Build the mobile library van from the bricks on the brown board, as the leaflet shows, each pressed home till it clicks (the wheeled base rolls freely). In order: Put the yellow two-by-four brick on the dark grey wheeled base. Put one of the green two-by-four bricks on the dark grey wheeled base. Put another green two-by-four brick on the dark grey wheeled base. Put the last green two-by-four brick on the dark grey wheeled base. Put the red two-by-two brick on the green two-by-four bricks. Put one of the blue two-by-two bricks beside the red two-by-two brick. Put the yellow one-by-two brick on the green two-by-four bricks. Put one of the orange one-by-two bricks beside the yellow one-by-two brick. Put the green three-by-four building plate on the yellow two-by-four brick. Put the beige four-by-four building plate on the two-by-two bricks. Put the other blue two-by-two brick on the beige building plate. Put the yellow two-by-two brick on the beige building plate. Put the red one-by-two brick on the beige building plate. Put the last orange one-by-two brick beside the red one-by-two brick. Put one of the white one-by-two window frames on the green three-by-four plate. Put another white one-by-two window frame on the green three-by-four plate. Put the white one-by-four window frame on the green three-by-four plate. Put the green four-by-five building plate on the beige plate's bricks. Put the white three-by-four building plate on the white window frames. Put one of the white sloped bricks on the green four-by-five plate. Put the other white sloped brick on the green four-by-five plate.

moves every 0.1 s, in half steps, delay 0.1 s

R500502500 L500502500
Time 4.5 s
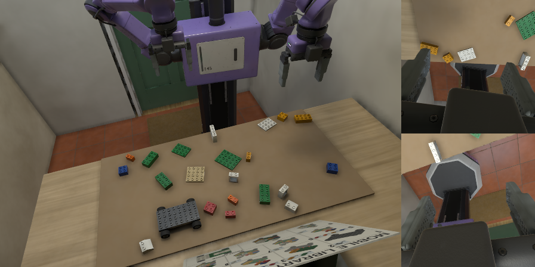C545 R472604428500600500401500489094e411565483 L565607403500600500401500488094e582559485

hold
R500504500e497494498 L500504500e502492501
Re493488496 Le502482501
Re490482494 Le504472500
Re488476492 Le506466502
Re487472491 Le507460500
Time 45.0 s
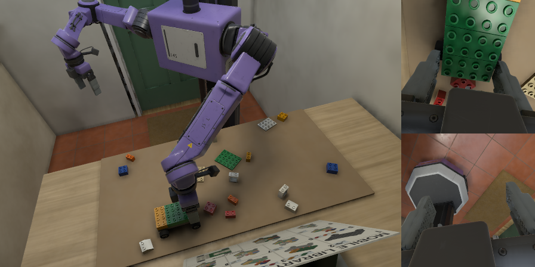C545 R370645472500600500416500554094e365592556 L480674343500600500474500597071e529576396

L519472507500526500500e536488504
L528486508500542500478
L542498513500560500500
L548502514502572501500
L549502517502572501500
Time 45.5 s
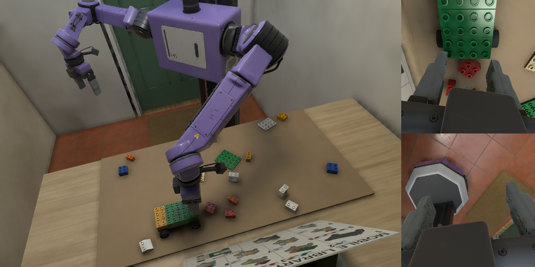C545 R370645472500600500416500554094e365592556 L484668345500600499498501600048e537573397

L542502513500562500500
L531502511500546500500
L520502506501530498500
L509502504501516498500
hold
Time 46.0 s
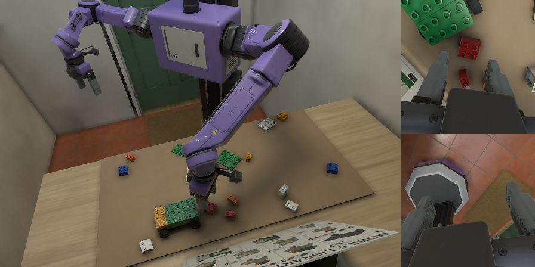C545 R370645472500600500416500554094e365592556 L493668348500600500542500591049e548574397

hold
hold
L500524500
L500548500
L501566498
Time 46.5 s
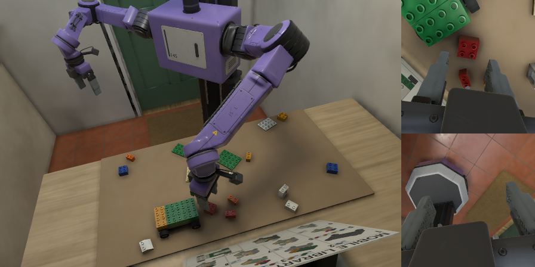C545 R370645472500600500416500554094e365592556 L493670348500600500544500590049e548575397

L501570498500500500494e491534485
L500558500
L500542500
L500524500
hold
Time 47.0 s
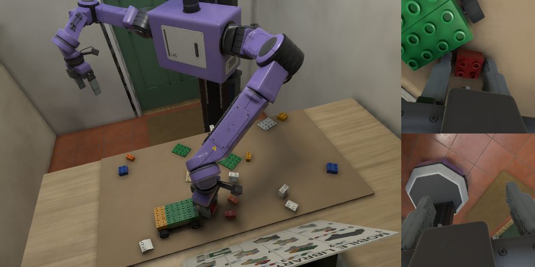C545 R370645472500600500416500554094e365592556 L493682347500600500544500590043e545581394

hold
hold
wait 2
L500502500500500500460
L499502502500500500460
L500502500500500500469
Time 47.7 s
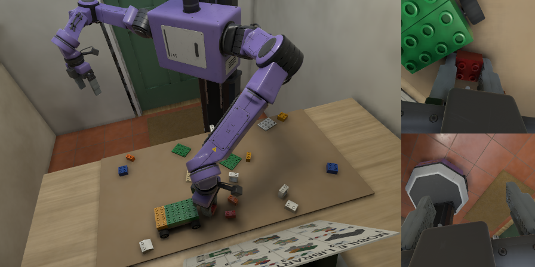C545 R370645472500600500416500554094e365592556 L493683347500600500544500590031e545582394

hold
L500494500
L500482500
L500460500
L499434502500498500500
L492422502500490500500
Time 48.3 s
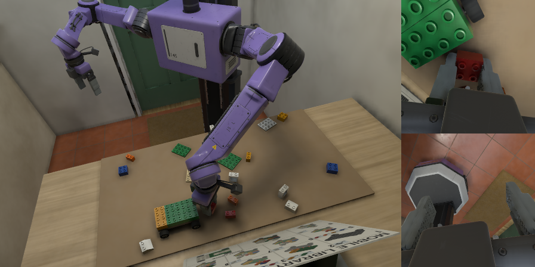C545 R370645472500600500416500554094e365592556 L493680347500600500544500590031e546580395

L483428501500476500500
L467450500500456500500
L453474499500434500500e453480503
L444492498500424500500
L446500499500424500500
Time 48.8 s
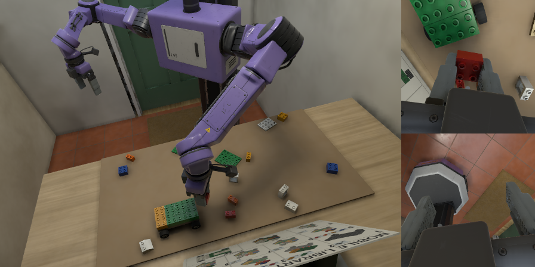C545 R370645472500600500416500554094e365592556 L488666348500600500521500598031e543572398

L456502498500438500500
L468500498500454500500
L481502500500474500500
L491502499499488502500
hold
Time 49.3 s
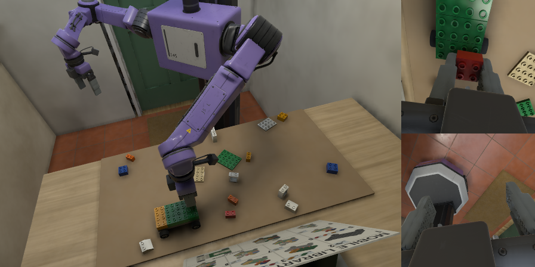C545 R370645472500600500416500554094e365592556 L479666347500600500476500597031e532570398

hold
hold
L500506500
L500510500
L500516500
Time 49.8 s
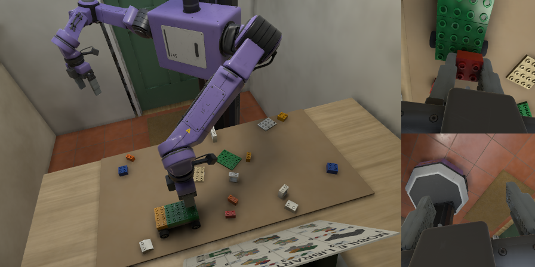C545 R370645472500600500416500554094e365592556 L478666347500600500475500597031e532570398

L500518500
L500518500
L500514500
L501510503
L500508504
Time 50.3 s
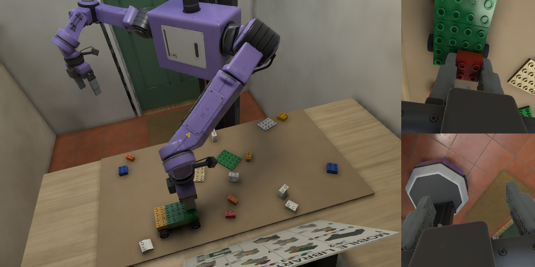C545 R370645472500600500416500554094e365592556 L478669347500600499475500597031e531572397

L500512504
L501514503503498499500
L503522502
L504528500504500498500
L504528500
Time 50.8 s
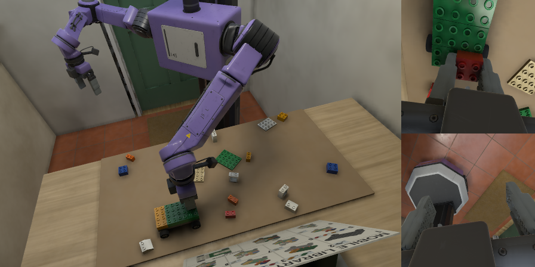C545 R370645472500600500416500554094e365592556 L479670347500600500474500597031e530572397

hold
hold
hold
hold
L500514500
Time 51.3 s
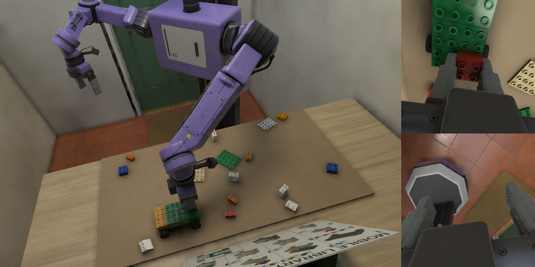C545 R370645472500600500416500554094e365592556 L479670347500600500474500597031e530573397

L500506500500500500500
L500504500
L500502500500500500514
L500502500500500500508
L500500500
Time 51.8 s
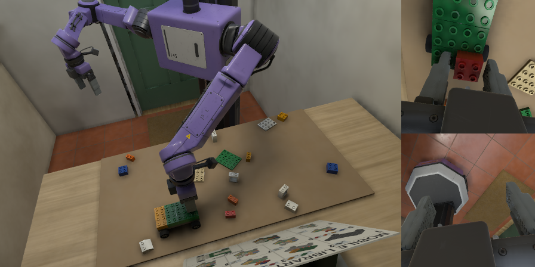C545 R370645472500600500416500554094e365592556 L479670347500600500474500597044e530572397

L500488500
L502476501
L512464503500498500500e523482508
L526460507500494500500
L553472513500486500500
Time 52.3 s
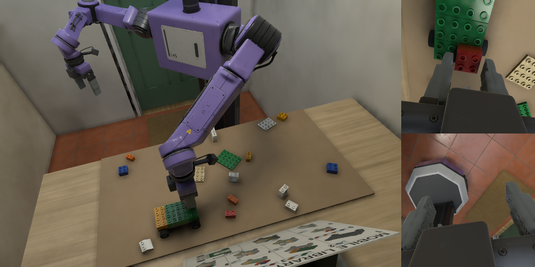C545 R370645472500600500416500554094e365592556 L480666348500600500473500596039e532570398

L583486522500480500510
L613498532500472500500
L635502537500468500500
L648502540501464498500
L653502543501462498500e607478555
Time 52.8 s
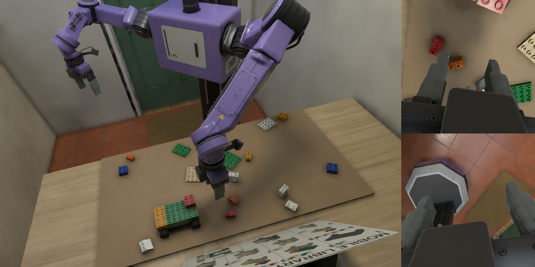C545 R370645472500600500416500554094e365592556 L502663353499600499456501590049e548562404

L652502545503462499500e603482561
L652504545503462499500e587480568
L652504545503464499500e548462569
L652504545501464498500e498442565
L653502543501462498500e458432554
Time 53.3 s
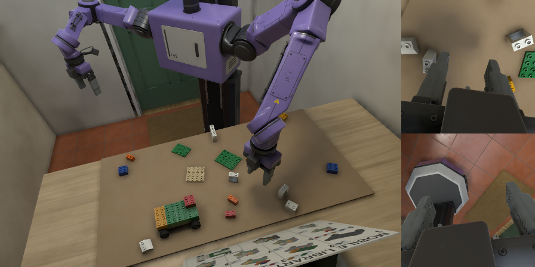C545 R370645472500600500416500554094e365592556 L536663363499600500432499573049e569557418

L655500540499460497500e446442539
L656498538499460497500e458460525
L655500540499462497500e476478515
L654510542501464498500e488494500
L649524541501464498500e496510483
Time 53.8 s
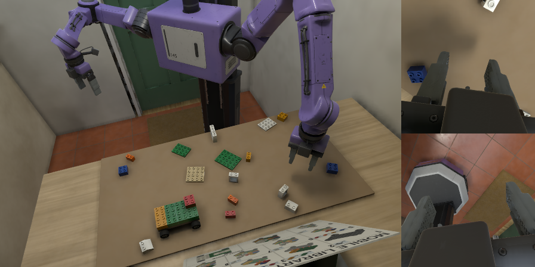C545 R370645472500600500416500554094e365592556 L571663372499600500413499550049e562546427

L634548536501468498500e506530461
L612566529501472498500e515544450
L581566521499480497500e517546451
L555554514499488497500e512536463
L528532508498494499500e505522477
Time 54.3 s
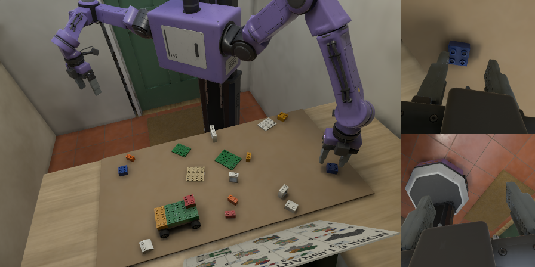C545 R370645472500600500416500554094e365592556 L597674379499600500404499530049e565552420

Le499510490
hold
hold
hold
L502518497
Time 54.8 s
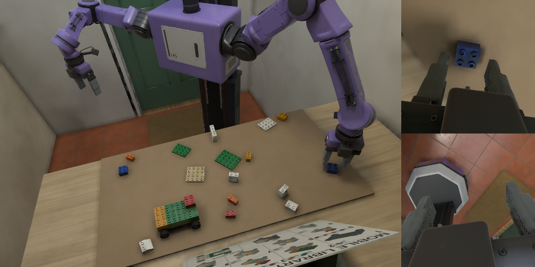C545 R370645472500600500416500554094e365592556 L599677380500600500404500528049e565555418

L502534497500502500494
L502540497
L501534498
hold
hold
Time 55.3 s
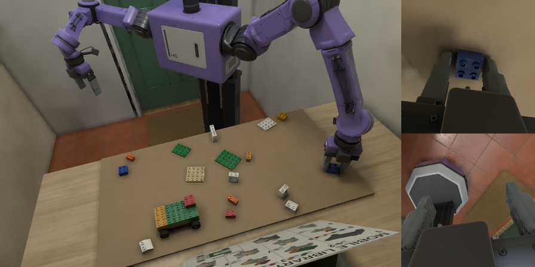C545 R370645472500600500416500554094e365592556 L600683379500600500404500529043e567558415

L500502500
hold
hold
L500502500500500500460
L500502500500500500460
L500502500500500500469
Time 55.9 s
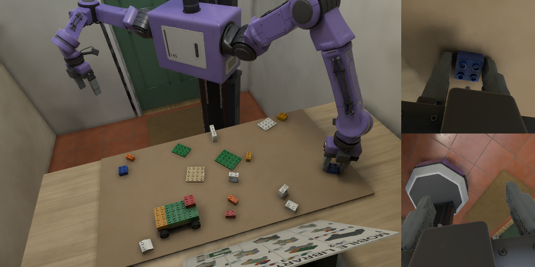C545 R370645472500600500416500554094e365592556 L600683379500600500404500529031e568559415

hold
L500500500
L500488500
L498470499
L488442497
L472420492500498500500e440450516
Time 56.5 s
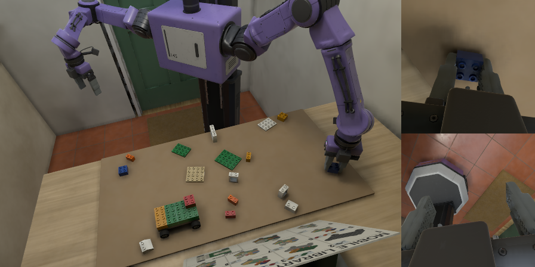C545 R370645472500600500416500554094e365592556 L600681379500600499404500529031e567558416

L445412482500492500500e419448515
L417422473502488501500e410454511
L389448462502486501500e410468504
L368474453502484501500e408482495
L356494450502482501500
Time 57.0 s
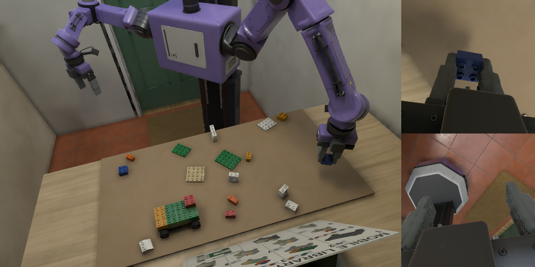C545 R370645472500600500416500554094e365592556 L586664375500600499403501523031e550547419

L350500449502480501500
L347502449502480501500
L347504449499480502500
L347504449499480502500
L348504448499480502500
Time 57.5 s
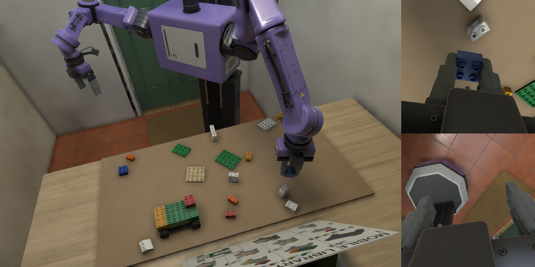C545 R370645472500600500416500554094e365592556 L549662362501600500400501506031e524548417

L348504448501480503500
L348504448501480503500
L348502448499480502500
L348502448499480502500
L348502448499480502500
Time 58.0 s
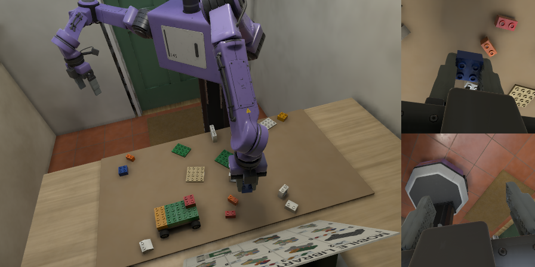C545 R370645472500600500416500554094e365592556 L519662352501600500400501492031e510554416

L352502450499480502500
L367504455499482502500
L389504462499484502500
L419502471499488502500
L448500481
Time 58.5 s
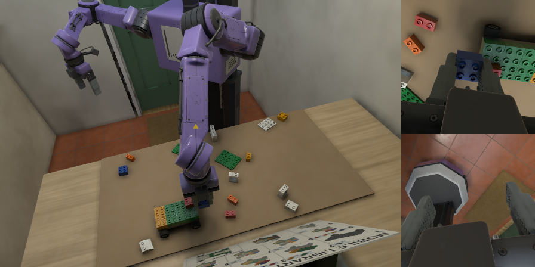C545 R370645472500600500416500554094e365592556 L488663342501600500402501478031e498566414

L473500490
hold
hold
hold
L501506498500498500500
L502512497
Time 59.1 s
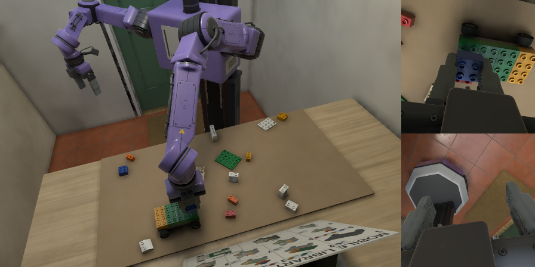C545 R370645472500600500416500554094e365592556 L481662339500600500403500475031e496569412

L503520499
L502526501
L501530503
L500528500
L500522500
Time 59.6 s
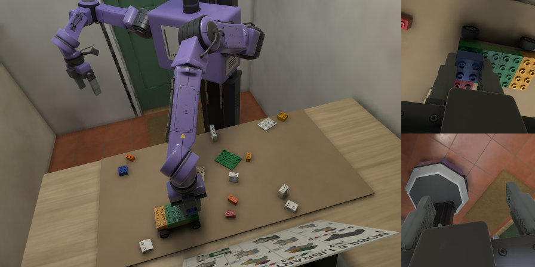C545 R370645472500600500416500554094e365592556 L481667339500600500403500474031e496571411

L500516500
L501512503
L500510504
L500512504
L500518504
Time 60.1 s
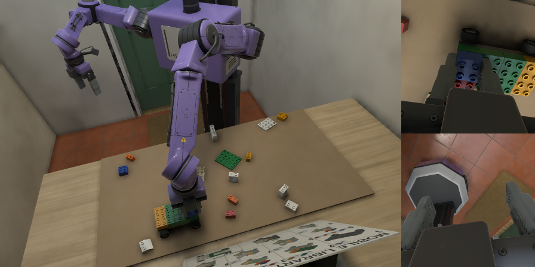C545 R370645472500600500416500554094e365592556 L481669339500600500403500474031e496573411

L502526501503500499500
L503530499
L503526499
L503528499
hold
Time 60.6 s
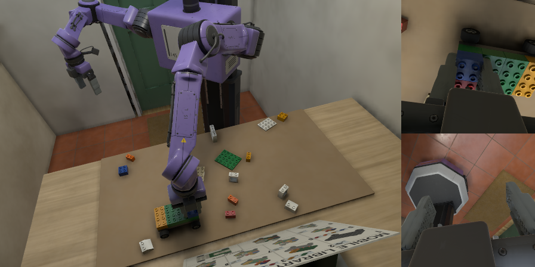C545 R370645472500600500416500554094e365592556 L481670339500600499403500474031e496574410

hold
hold
hold
hold
R509506487500496500460 L503516499
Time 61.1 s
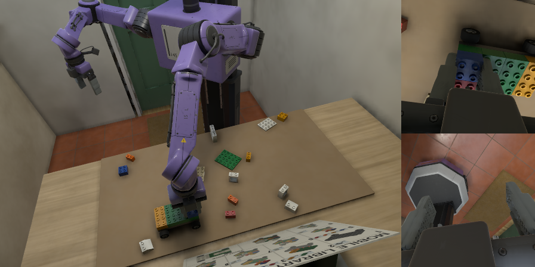C545 R370645473500600500416500554094e365592556 L481670339500600499403500474031e496574410

R519510474500492500460 L501506498e494500506
R539516454502482501469 L501504498500500500500
R557522437500474500500 L501504498500500500515
R578532419500464500500 L501504498500500500508
R595538404498456499500e499444371 L501502498
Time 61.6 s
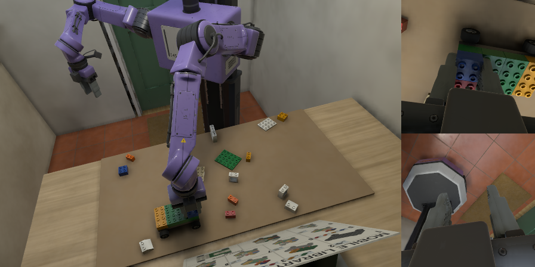C545 R376648466500600500411500546049e364585548 L481670339500600500403500474031e495573411

R607542393498450499500e508458351 L501492498
R609544389498450499500e517476344 L500476500
R612544389498450499500e527492344 L501448506500506500500
R611544390497450498500e538506348 L507424512500514500500
R612544389497448498500e548520355 L515410524500532500500
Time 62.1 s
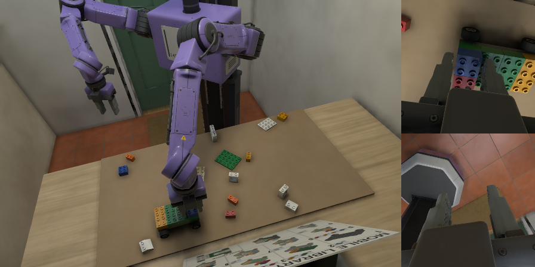C545 R398656442499600501401499511049e367576515 L481666339500600500403500475039e495571412

R612544389497448498500e558530361 L524408537501548498510
R611544390498450499500e567540370 L531422551501568498500
R607544393498452499500e574550381 L541444562501584498500
R595540404497456498500 L544470571503596499500
R581532419497462498500 L547488575503602499500
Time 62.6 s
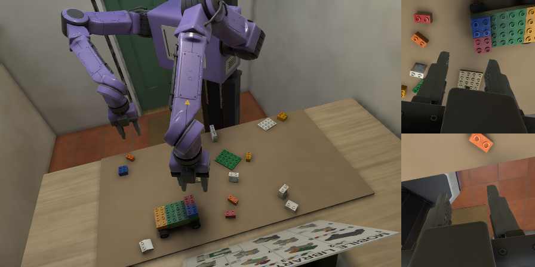C545 R423666417500600502404500472049e381582483 L486648348500600499401500516049e500555422

R558522442496474500500 L547498575503604499500
R537516462497484501500 L548502576502604501500
R517508480497492501500 L547502578500602500500
R505504492498496499500 L546502577500602500500
L544502576501600498500
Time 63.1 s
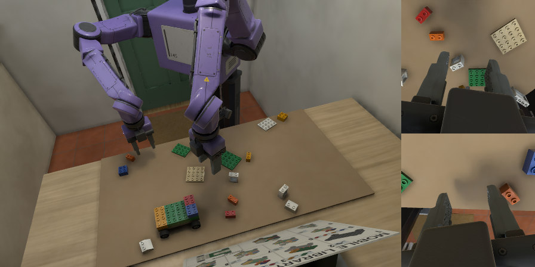C545 R435671405500600501411500454049e392589471 L497646365499600499443500582049e513542431

L544502571501598498500
L540502564501586498500e563478531
L533502552503572499500e554484527
L523502538503550499500
R500502500 L514502523501532498500
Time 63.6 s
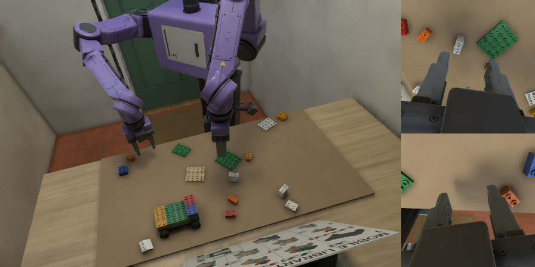C545 R435671404500600500412500453049e392589471 L507646380500600499511501599049e529535439

L507502512500516500500
hold
L502502501500502500500
hold
hold
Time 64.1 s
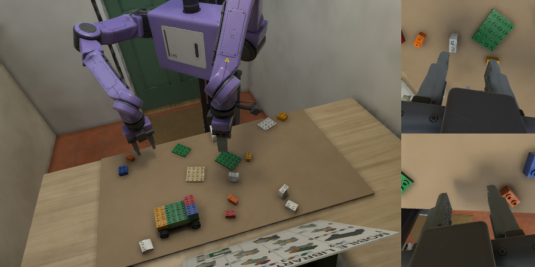C545 R435671404500600500412500453049e392589471 L509646383500600500526500597049e533535440

hold
hold
hold
R500504500
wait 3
B500500501
B501500509
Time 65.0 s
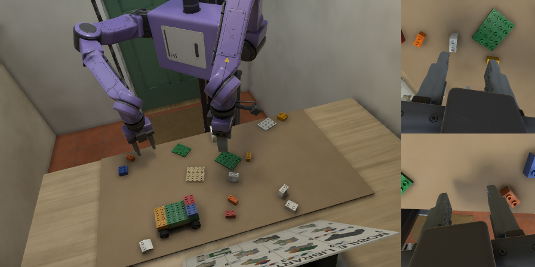C545 R435671404500600500412500453049e392589471 L509646383500600500526500597049e533535440

B504500523
B507500540
R502502497 L503504499 B509500556
B511501568
R506500499 L504502500 B512501574
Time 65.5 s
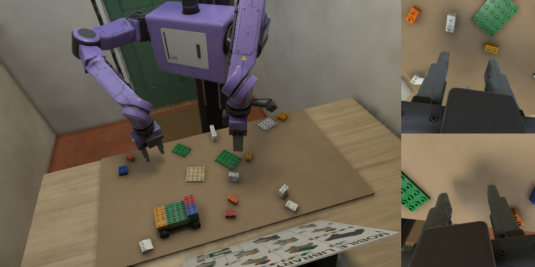C545 R447671395500600500418500443049e395589459 L522646383500600500514500599049e538535442

B512501576
B512501573
B511501566
B509501555
R497502501 B507500539
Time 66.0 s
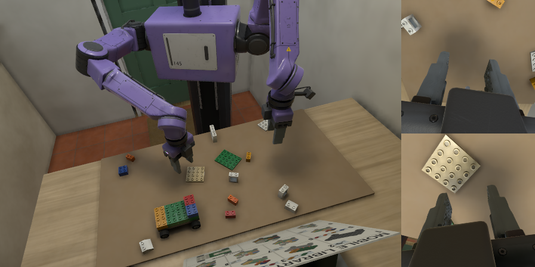C545 R475671382500600500434500425049e409589431 L551646389500600500489500599049e551534450

B504500521
B501500511
R494502501 L496500500 B498500515
R499502502 B496500529
L502502501 B493500544
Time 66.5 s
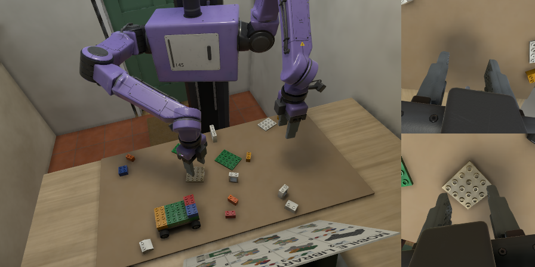C545 R484671381500600500441500419049e415589422 L560646394500600500481500598049e556534455

B491500556
L505502503 B489500564
R502500501 B489499567
B489499567
L499502502 B490500563
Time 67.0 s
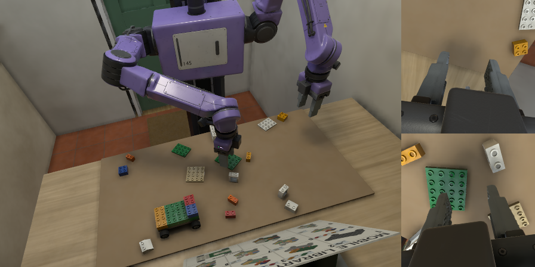C545 R513671388500600500462500408049e435589413 L583646419500600500459500591049e564535475

B491500555
L498502499 B493500545
R497502501 B496500531
R496502500 B499500516
L496502495
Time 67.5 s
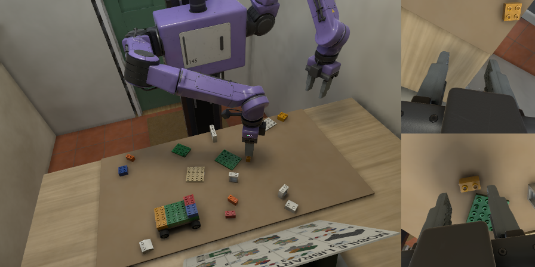C545 R532671398500600500477500403049e452589409 L596646439500600500444500583049e568534494

hold
R498502499
hold
hold
hold
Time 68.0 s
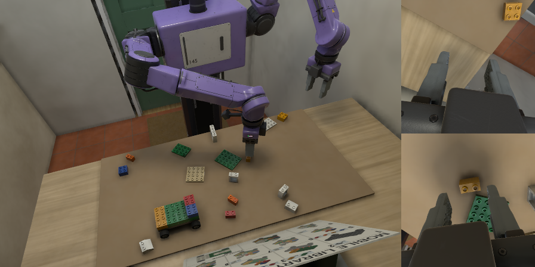C545 R532671398500600500478500403049e453589408 L596646439500600500444500583049e568535495

hold
R498512499
R496524500
R494532498
R494530498
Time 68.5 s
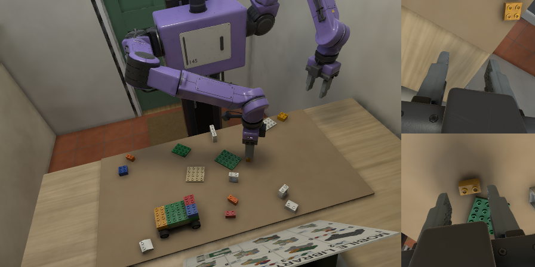C545 R531673397500600500478500403049e453590408 L596646439500600500444500583049e568535495

R496522500
hold
R500504500
hold
hold
R500518500500502500500
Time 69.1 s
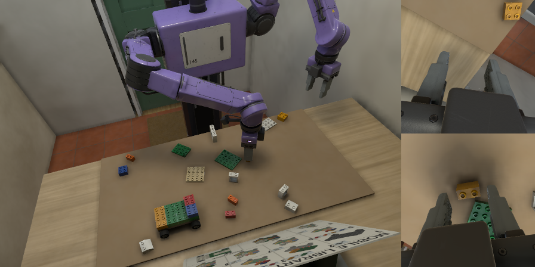C545 R531677397500600500478500403049e453591408 L596646439500600500444500583049e568535495

R500532500500502500494
R500538500
R498532499e501518498
Re499516497
R500510500
